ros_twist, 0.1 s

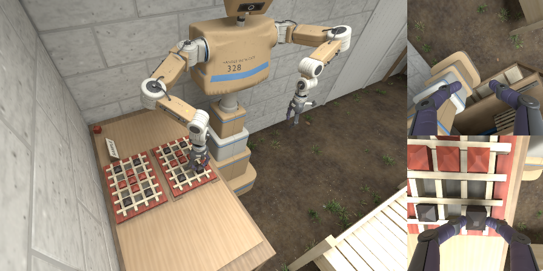R 349 -381 878, 0 0 -100, -2 100 0, 28, tips 0 -21 145, 0 24 146. L 367 143 977, 0 0 -100, 88 -47 0, 45, tips 0 31 146, 0 -31 146. Base. Camera 874 -635 1718, -61 32 -73, 45 89 1

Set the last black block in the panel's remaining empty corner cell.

right_twist: {linear: {x: -0.010, y: -0.006, z: -0.027}, angular: {x: 0.00, y: 0.00, z: 0.00}}
right_gripper: {position: 0.014}
right_thumb: {thumb_x: 0.000, thumb_y: 0.000, thumb_z: 0.000}
right_index: {index_x: 0.000, index_y: 0.000, index_z: 0.000}
left_twist: {linear: {x: 0.000, y: 0.000, z: 0.000}, angular: {x: 0.00, y: 0.00, z: 0.00}}
left_gripper: {position: 0.045}
left_thumb: {thumb_x: 0.000, thumb_y: 0.000, thumb_z: 0.000}
left_index: {index_x: 0.000, index_y: 0.000, index_z: 0.000}
cmd_vel: {linear: {x: 0.000, y: 0.000}, angular: {z: 0.00}}
